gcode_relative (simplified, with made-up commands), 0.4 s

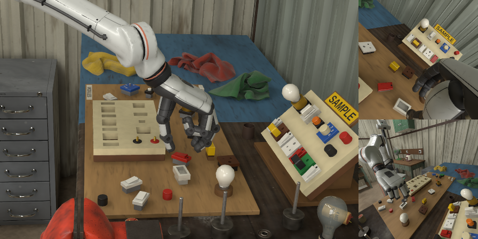R 591 -396 118, 0 0 -100, 100 -8 0, 44, tips 21 34 176, 34 99 178, 9 99 178, -14 57 94, -30 55 85. Base. Camera 56 -1556 755, 37 83 -41, 92 -38 6

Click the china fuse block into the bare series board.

G91 G1 X0.2 Y1.3 Z-16.9 A0.0 B0.0 C-0.5 S43.9
